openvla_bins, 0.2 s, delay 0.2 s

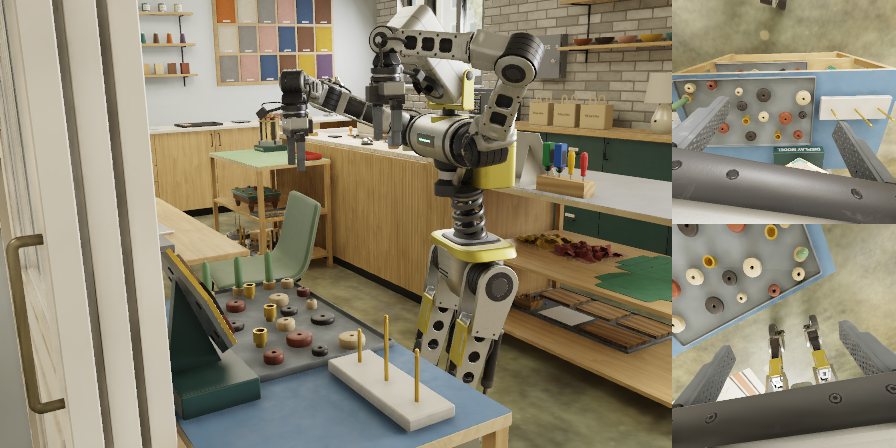R -104 -160 1716, 2 97 23, -26 -21 94, 110. L 114 -197 1471, 2 97 23, 26 21 -94, 110. Base. Camera 1417, -3 -97 -23

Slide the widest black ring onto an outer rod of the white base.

128 128 128 128 128 128 255 128 128 128 128 128 128 255 164 127 121
